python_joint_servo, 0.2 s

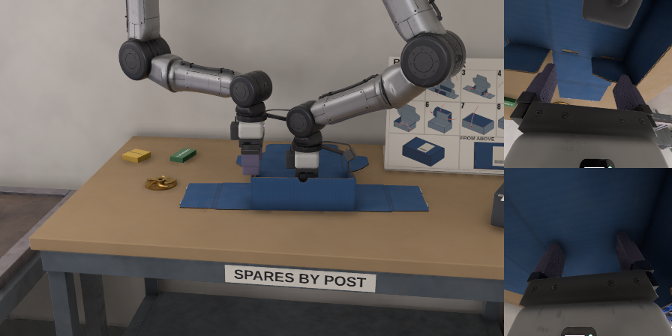R joints -8 39 -78 104 0 -65 -32, 48 -167 17, 0 0 -100, -92 -39 0, 85. L joints 3 10 -100 100 2 -89 32, -3 -53 86, -1 -1 -100, -92 -39 1, 94. Torso joints 610. Base. Camera -1282 -699 622, 83 42 -36, 45 -89 -1
right.servo_j([-0.142, 0.674, -1.358, 1.813, -0.008, -1.127, -0.560])
right.gripper.move(0.085)
left.servo_j([0.049, 0.174, -1.744, 1.741, 0.029, -1.551, 0.567])
left.gripper.move(0.094)
torso.move(0.610)
base.move(0.000, 0.000, 0.000)

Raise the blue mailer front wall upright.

right.servo_j([-0.176, 0.734, -1.359, 1.972, -0.035, -1.221, -0.542])
right.gripper.move(0.049)
left.servo_j([0.048, 0.173, -1.749, 1.729, 0.014, -1.554, 0.572])
